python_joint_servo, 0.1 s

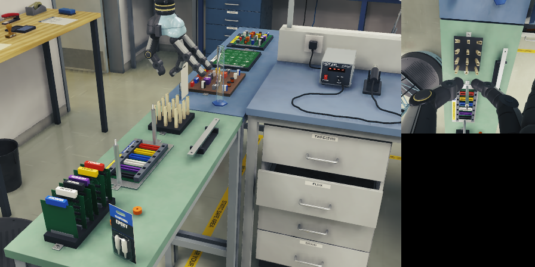R joints 1 29 -8 109 6 42 27, 678 -87 950, 0 -1 -100, 77 -64 1, 14, tips 0 -21 176, 30 124 157, 0 16 178, -30 124 157. Torso joints 483. Camera 258 -1472 1470, 32 83 -46, 93 -36 0
arm.servo_j([0.022, 0.510, -0.146, 1.895, 0.099, 0.737, 0.472])
arm.gripper.move(0.014)
arm.move_thumb(0.000, -0.021, 0.176)
arm.move_index(0.030, 0.124, 0.157)
arm.move_middle(0.000, 0.016, 0.178)
arm.move_ring(-0.030, 0.124, 0.157)
torso.move(0.483)

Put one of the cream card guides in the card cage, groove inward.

arm.servo_j([0.059, 0.543, -0.144, 1.872, 0.105, 0.729, 0.434])
arm.move_thumb(0.000, -0.020, 0.176)
arm.move_index(0.030, 0.125, 0.157)
arm.move_middle(0.000, 0.018, 0.178)
arm.move_ring(-0.030, 0.125, 0.157)
